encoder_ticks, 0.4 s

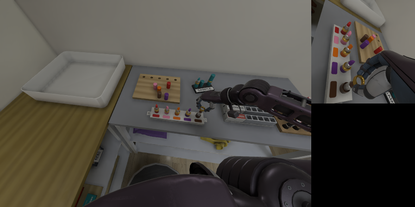R joints 101 104 -112 133 83 -47 -4, 338 -302 97, 0 0 -100, 84 54 1, 18, tips 13 23 105, 20 54 105, 5 54 105, -8 35 48, -18 35 43. Torso joints 615. Head -14 54. Camera 120 -21 526, 56 -14 -81, -25 -97 0
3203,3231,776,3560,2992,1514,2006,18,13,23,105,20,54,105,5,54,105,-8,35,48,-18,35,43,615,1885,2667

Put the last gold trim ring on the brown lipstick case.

3196,3226,768,3559,2977,1523,2012,3,14,34,102,19,48,103,5,48,103,-9,35,48,-18,34,44,615,1885,2667
